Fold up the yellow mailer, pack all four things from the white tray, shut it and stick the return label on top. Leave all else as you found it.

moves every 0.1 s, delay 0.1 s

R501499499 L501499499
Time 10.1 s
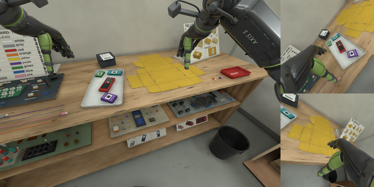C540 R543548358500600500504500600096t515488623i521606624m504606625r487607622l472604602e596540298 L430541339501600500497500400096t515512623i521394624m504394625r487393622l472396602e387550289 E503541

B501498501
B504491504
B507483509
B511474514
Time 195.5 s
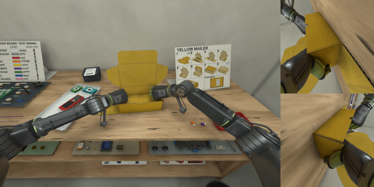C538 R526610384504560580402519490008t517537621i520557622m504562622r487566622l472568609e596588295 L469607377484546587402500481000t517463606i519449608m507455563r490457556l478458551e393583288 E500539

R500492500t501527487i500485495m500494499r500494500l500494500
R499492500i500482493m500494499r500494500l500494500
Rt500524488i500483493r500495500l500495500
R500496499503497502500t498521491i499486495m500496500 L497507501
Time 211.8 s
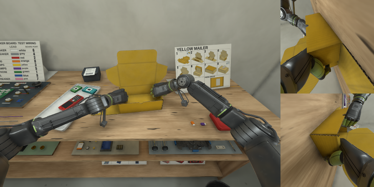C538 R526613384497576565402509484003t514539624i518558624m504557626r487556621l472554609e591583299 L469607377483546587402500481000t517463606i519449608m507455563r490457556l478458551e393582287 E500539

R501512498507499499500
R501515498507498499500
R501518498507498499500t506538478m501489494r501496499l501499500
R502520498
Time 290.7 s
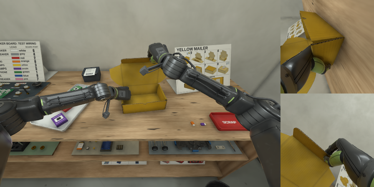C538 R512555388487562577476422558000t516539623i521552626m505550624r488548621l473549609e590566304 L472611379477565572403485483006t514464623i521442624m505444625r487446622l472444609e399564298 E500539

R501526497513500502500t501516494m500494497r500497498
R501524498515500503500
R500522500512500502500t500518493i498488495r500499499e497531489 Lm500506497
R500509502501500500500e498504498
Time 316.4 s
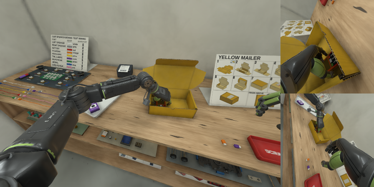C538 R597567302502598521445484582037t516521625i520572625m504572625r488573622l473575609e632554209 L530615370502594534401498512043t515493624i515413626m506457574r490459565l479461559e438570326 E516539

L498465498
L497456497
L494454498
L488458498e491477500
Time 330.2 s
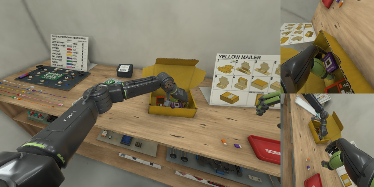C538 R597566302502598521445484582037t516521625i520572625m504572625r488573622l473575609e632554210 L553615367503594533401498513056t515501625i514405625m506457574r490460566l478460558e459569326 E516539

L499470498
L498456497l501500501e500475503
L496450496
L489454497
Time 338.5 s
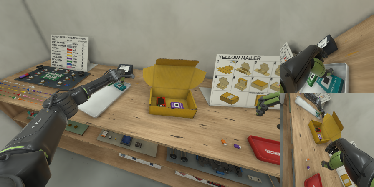C538 R597566302502598521445484582037t516521625i520572625m504572625r488573622l473575609e632554209 L466612429501592540499540408030t515484624i515422625m506457574r490460566l478461560e424573322 E516539

L498478494498506506500
L498487491496509511500
L499491489495511512500
L499493489494511512500
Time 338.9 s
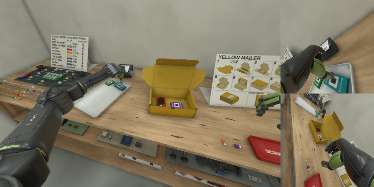C538 R597566302502598521445484582037t516521625i520572625m504572625r488573622l473575609e632554209 L465604426494593537485535408051t515498624i515408625m506457574r490460566l478461560e421568322 E516539

L498493489494511513500
L499493489495512513500
L499493489495512513500
L499493488495511513500
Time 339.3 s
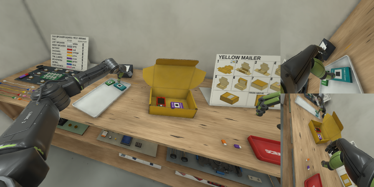C538 R597566302502598521445484582037t516521625i520572625m504572625r488573622l473575609e632554209 L464602421482593531463523410051t515499624i515408625m506457574r490460566l478461560e420563322 E516539

L499493488495511512500
L500494488494511512500
L500493488494511513500
L500493489495511512500
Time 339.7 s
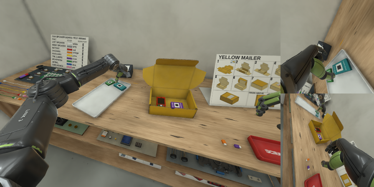C538 R597566302502598521445484582037t516521625i520572625m504572625r488573622l473575609e632554209 L464599417470591528447509416051t515499624i515408625m506457574r490460566l478461560e420561323 E516539

L499495493497507507500
hold
hold
hold
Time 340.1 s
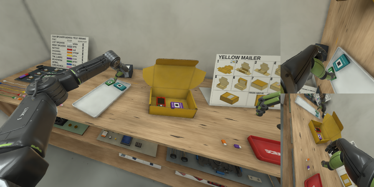C538 R597566302502598521445484582037t516521625i520572625m504572625r488573622l473575609e632554209 L463598414463589527438498422051t515499624i515408625m506457574r490460566l478461560e421559323 E516539

hold
L493519503501502500500t500495501i500505501
L488538507501504500500t501488501i501512501m500500498r500500498l501500499
L489537505t500495501i500505501m500500499r500500499l501500500e498514498
L495523502500501500500t501490500i501510500m500500498r500500498l501500498e501507500
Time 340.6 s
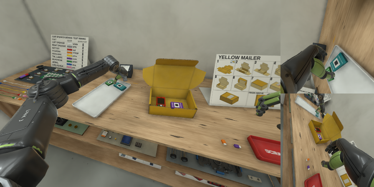C538 R597566302502598521445484582037t516521625i520572625m504572625r488573622l473575609e632554209 L461606416463589529436498423044t515494625i515413626m506457574r490460566l478461559e420563322 E516539

L499517500t500503499i500496499m500500501r500500501l500500501e502506500
L501516499
L500510499l500500501
Lt500502500
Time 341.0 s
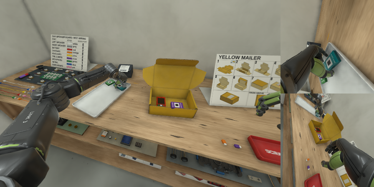C538 R597566302502598521445484582037t516521625i520572625m504572625r488573622l473575609e632554209 L460615416463589529435498424040t515491624i516415625m506457574r490460566l479461559e420566322 E516539

hold
hold
L499500499t500494500i500506500
Li500507500
L499499499
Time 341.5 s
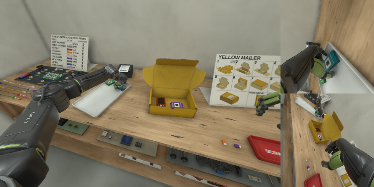C538 R597566302502598521445484582037t516521625i520572625m504572625r488573622l473575609e632554210 L460616417464588529435499424040t515491624i515415625m506457574r490460566l479461560e420566322 E516539

L499499499t500496500i501506500
Lt500497500i501505500
Lt500497500i500505500
Lt500497500i500505500
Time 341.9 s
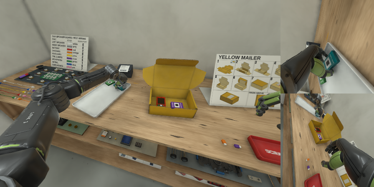C538 R597566302502598521445484582037t516521625i520572625m504572625r488573622l473575609e632554209 L460616416464589529435498424032t515486624i515421625m506457574r490460566l479461560e420566322 E516539

Lt500496500i500505500
Lt500496500
Lt500501500i500504500
Lt500494500i501506500r500500499
Lt501486498i502513498m500500497r500500497l500500498
Lt502479496i503519496l501500497
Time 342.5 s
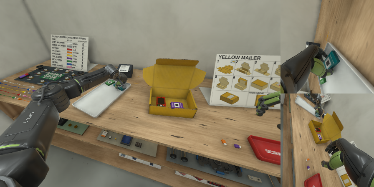C538 R597566302502598521445484582037t516521625i520572625m504572625r488573622l473575609e632554209 L460616416464589529435498424027t515483624i514425625m506457574r490460566l479461560e420566322 E516539

Lm500500497r500500497
Lt501480495i503521495m500500497r500500497l501499497
Lt501480496m500500497r500500497
Lt501481496m500500497r500500497l500500498
Lm500500497r500500497l500500498
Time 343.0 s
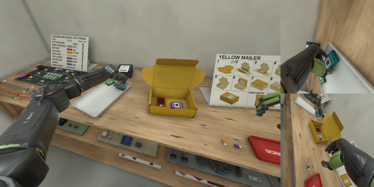C538 R597566302502598521445484582037t516521625i520572625m504572625r488573622l473575609e632554209 L460616416464588529435498424024t515481624i515426625m506456568r490460560l479460555e420566322 E516539

hold
L499498499m500500497r500499497l500499498
L499487497
L498474494
L497463493i502521495m500499498r499499499l500499499
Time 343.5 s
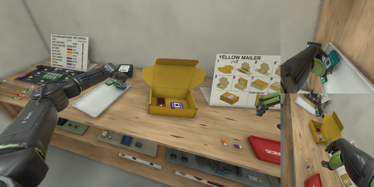C538 R597566302502598520445484582037t516521625i520572625m504572625r488573622l473575609e632554209 L460612416464589529435498424024t515481624i515426625m506456565r490459557l479460552e420565322 E516539

L497458492
L498456490
L499456489500501500500m500499499r500498499l500499499
L503464486500505500500t501483497i502518496
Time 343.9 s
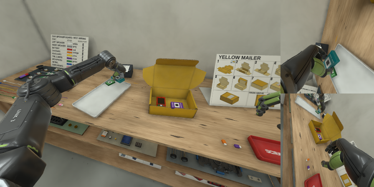C538 R597566302502598521445484582037t516521625i520572625m504572625r488573622l473575609e633554209 L459595412464588529435498424025t515481624i515426625m506455563r490458557l478459552e416559321 E516539

L506474482500509500500t500490498i501512498e488489494
L509487477500513500500t500491498i501511498e485494492
L512495474500517499500e483500491
L514500471499519499500t501487498i502513498
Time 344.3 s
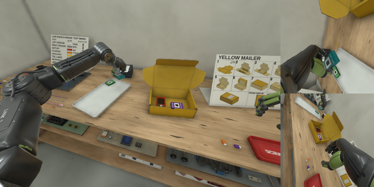C538 R597566302502598520445484582037t516521625i520572625m504572625r488573622l473575609e632554209 L464586402470588536421499439026t515482624i515426625m506455562r490457556l478458551e408554317 E516539

L514498470500519499500t501485498i502515498
L514501470500519500500t501483497i502517497
L516499471500519499500t502481497i502519496
L516500472499519499500t502479496i503521495
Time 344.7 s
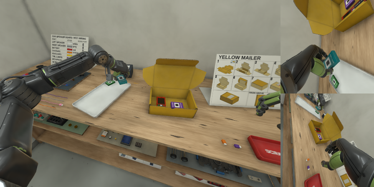C538 R597566302502598521445484582037t516521625i520572625m504572625r488573622l473575609e633554210 L472585390483588544407499464026t515481624i515426626m506455562r490457556l478458551e402556313 E516539

L515502472499519500500
L515501472500519499500i502521495
L516501473500519499500t501483497i501518496
L516501474500518499500t501481496i501520495
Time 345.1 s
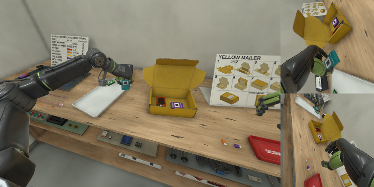C538 R597566302502598521445484582037t516521625i520572625m504572625r488573622l473575609e633554210 L478586380495588547401500489026t515481624i515426626m506455562r490457556l478458551e400558311 E516539

L518500476500517500500t501483497i502518496
L524500481499512500500t501485497i502516497e509497507
L533501486499507500500t501491498i502509498
L539502491500503500500
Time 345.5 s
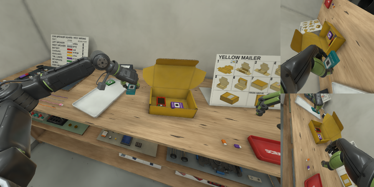C538 R597566302502598521445484582037t516521625i520572625m504572625r488573622l473575609e633554210 L489587371505589546401500510026t515481624i514426625m506455562r490457556l478458551e401558312 E516539

L543502493500501501500
L545502493t500489499i501510499
L545503494t500487498i501513498
L543503495t500485498i502515497
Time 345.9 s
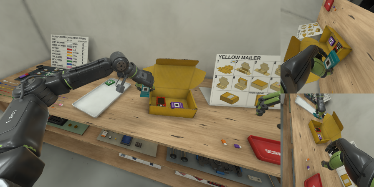C538 R597566302502598521445484582037t516521625i520572625m504572625r488573622l473575609e632554210 L508589368504589546401499512026t516482624i515426625m506455562r490457556l478458551e413558320 E516539

L541503496501500500500t500483497i502517496e534496512
L539504499t501481496i503519495
L535504501t501483497i502516497
L521503500500500500500t501481496i502518496
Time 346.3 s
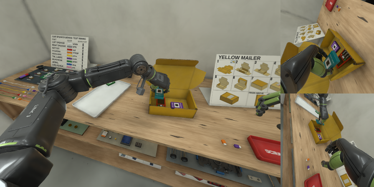C538 R597566302502598521445484582037t516521625i520572625m504572625r488573622l473575609e632554209 L526591368504589546401498512026t515482624i515427625m506455562r490457556l478458551e429557326 E516539

Lt502479495i502520495
L498498499t502482496i502517496
Lt501489498i501511498
Lt500491499i501509499
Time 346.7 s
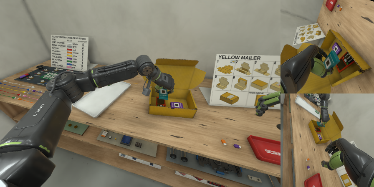C538 R597566302502598521445484582037t516521625i520572625m504572625r488573622l473575609e632554209 L530592368504589546401498512026t516481624i515426625m506455562r490457556l478458551e434558327 E516539

hold
L499501500
L498514502
L497528504
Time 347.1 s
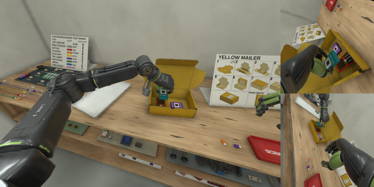C538 R597566302502598521445484582037t516521625i520572625m504572625r488573622l473575609e632554209 L530593368504588546401498512027t515482624i515426626m506455562r490457556l478458551e434558327 E516539

L496533503
L497530501
L498523499
L499516499
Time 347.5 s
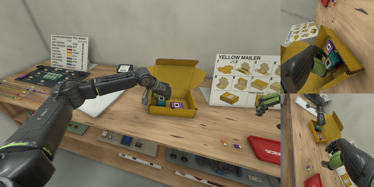C538 R597566302502598521445484582037t516521625i520572625m504572625r488573622l473575609e632554209 L529608369504589546401498512027t515482624i515426626m506455562r490457556l478458551e433566326 E516539

L499511500
L499510500
L499505499
L499501499
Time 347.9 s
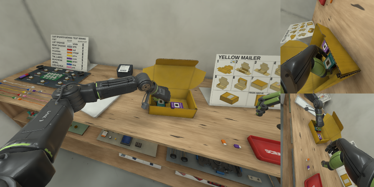C538 R597566302502598521445484582037t516521625i520572625m504572625r488573622l473575609e632554209 L529612369504589546401498512027t515482624i515426626m506455562r490457556l478458551e433568326 E516539

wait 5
L498500500
hold
hold
Lt500492499i501508499
Lt500497500i500503500
Lt500501500i500499500
Lt500503500i500497500
Lt500505500i500495500
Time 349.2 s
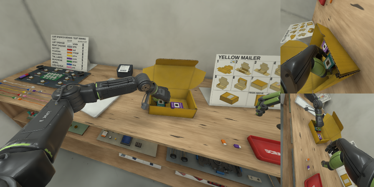C538 R597566302502598521445484582037t516521625i520572625m504572625r488573622l473575609e632554210 L529612369504589546401498512028t515483625i514425626m506455562r490457556l478458551e433569326 E516539

Lt500510500i501489500m500501505r500502503l501502503
Lt500506500i501492500m500502507l501503504
Li501496500m500501508r500502507l500501504
Lm500500506r500500504l500501502
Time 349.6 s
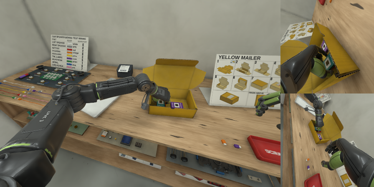C538 R597566302502598521445484582037t516521625i520572625m504572625r488573622l473575609e632554209 L529613369504589546401498512040t515491625i515416626m506456567r490459558l479460553e433569325 E516539

Lm500500505r500500503l500500502
Lr500500502
Lr500500502l500500502
Lr500500502
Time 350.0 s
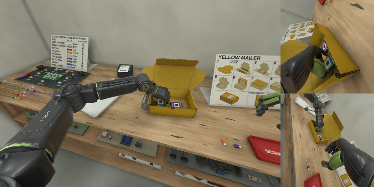C538 R597566302502598521445484582037t516521625i520572625m504572625r488573622l473575609e632554209 L529612369504589546401498512040t515491625i515415626m506456574r490459563l478460556e433569326 E516539

L499496499r500500502l500500502e500494501
L499485499
L499471499r500501501
L498460497l501500501
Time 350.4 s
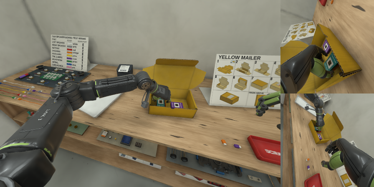C538 R597566302502598521445484582037t516521625i520572625m504572625r488573622l473575609e632554209 L529606369504588546401498512040t515491625i515415626m506456574r490459565l478460558e433565326 E516539

L495455495
L485460496
L473470498l500501501
L460482500500499499500
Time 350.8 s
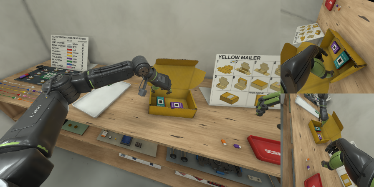C538 R597566302502598521445484582037t516521625i520572625m504572625r488573622l473575609e632554210 L525591368504588547401498512040t515491625i515415626m506456574r490460566l479460559e430559326 E516539

L451489501e460497487
L447493502499500499500e457498483
L448493503
L450495506500498500500
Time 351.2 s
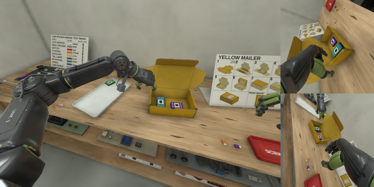C538 R597566302502598521445484582037t516521625i520572625m504572625r488573622l473575609e633554209 L501586369505588546401500512040t515491625i515415626m506456574r490460566l478461560e410557318 E516539

L454497510501496500500
L460500519502492501500
L465501527503488501500
L470502532504485502500
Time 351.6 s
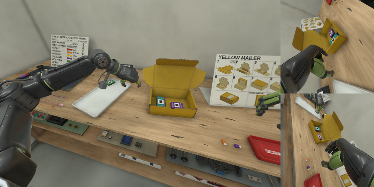C538 R597566302502598521445484582037t516521625i520572625m504572625r488573622l473575609e633554210 L485586375500587549400499502040t515491625i515415626m506456574r490460566l478461560e402558313 E516539

L473502534505483502500e498495499
L474502534505482502500e502497501
L474502534505482503500e503499502
L474503534506483503500
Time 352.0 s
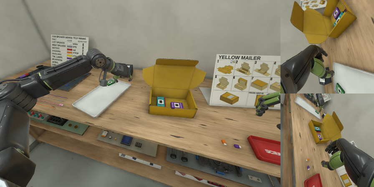C538 R597566302502598521445484582037t516521625i520572625m504572625r488573622l473575609e633554210 L472587390485584552403497477040t515491625i515415626m506456574r490460566l478461560e400557312 E516539

L473502535506483502500
L473502536505483502500
L474502536506483502500
L475503536506483503500
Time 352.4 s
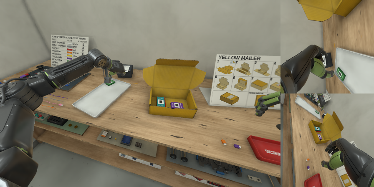C538 R597567302502598521445484582037t516521625i520572625m504572625r488573622l473575609e633554209 L459588406468579552412496452040t515491625i515416626m506456574r490460566l478461560e403558314 E516539

L474503537506482503500
L474503536506482502500
L476503532505484502500
L485501519503490502500
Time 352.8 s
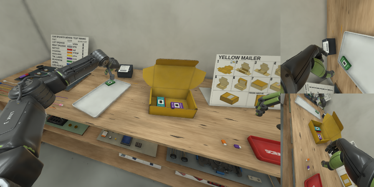C538 R597567302502598521445484582037t516521625i520572625m504572625r488573622l473575609e633554209 L447590422452574547428498430040t515491625i515416626m506456574r490460566l478461560e411559319 E516539

L495499506502497501500
hold
hold
hold
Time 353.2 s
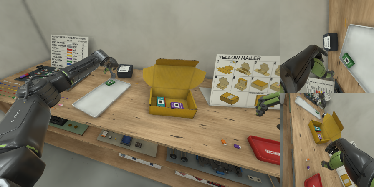C538 R597567302502598521445484582037t516521625i520572625m504572625r488573622l473575609e633554209 L444590425449572546432499427040t515491625i515416626m506456574r490460566l478461560e415559320 E516539

hold
hold
L500499499
L501499499
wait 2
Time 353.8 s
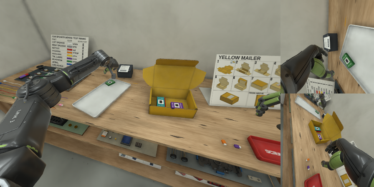C538 R597567302502598521445484582037t516521625i520572625m504572625r488573622l473575609e633554209 L444590425449572546432499427040t515491625i515415626m506456574r490460566l478461560e415559320 E516539

hold
L500500503502496494500t500496500i500504500
L500502507505491488500e502501501
L499503508506490486500t500496500i500504500e502503502
L500503508507490487500t500496500i500504500
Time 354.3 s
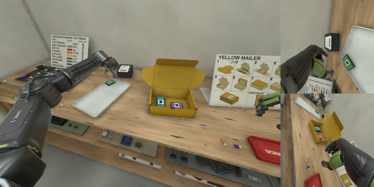C538 R597567302502598521445484582037t516521625i520572625m504572625r488573622l473575609e633554209 L445591427452575545437507422036t515489625i515418626m506456574r490460566l478461560e416560321 E516539

L500504508507490487500
L500504508506490487500t500493499i500508499m500500499l501499499
L500504508506490487500t500499500i500501500m500500501l501500500
L500504507506490486500
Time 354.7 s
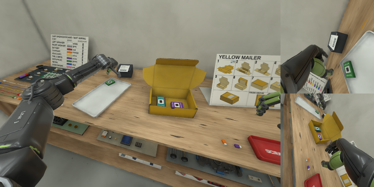C538 R597566302502598521445484582037t516521625i520572625m504572625r488573622l473575609e633554209 L445593430460579546454526415029t515484624i515423626m506456574r490460566l479461560e417563321 E516539

L499504507506490486500m500500501
L500504508507490487500
L500505508507490487500
L500505507506490487500
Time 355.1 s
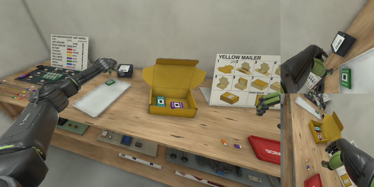C538 R597566302502598521445484582037t516521625i520572625m504572625r488573622l473575609e633554209 L445596435471582549477544413029t515484625i515423626m506457575r490460566l479461560e420568322 E516539

L500505508506490487500
L500505508506490487500
L500505507506489487500
L500505507506490487500
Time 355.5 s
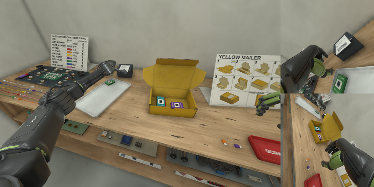C538 R597566302502598521445484582037t516521625i520572625m504572625r488573622l473575609e633554209 L446598438479583552497553415030t515484625i515423626m506457575r490460566l479461560e424571322 E516539

L500507506506491489500
L499509504505493492500
L499512502503496495500
L499515500
